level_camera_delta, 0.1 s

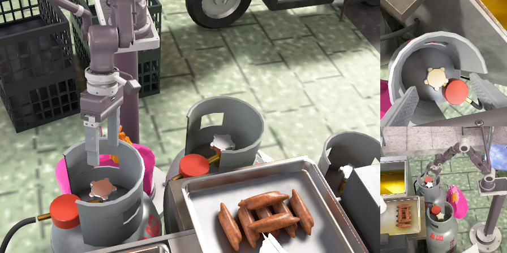R -144 822 718, -1 94 -34, -32 -32 -89, 86. Camera 948, 4 71 70, 100 -6 0

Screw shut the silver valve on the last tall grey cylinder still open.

R490506495499495503500
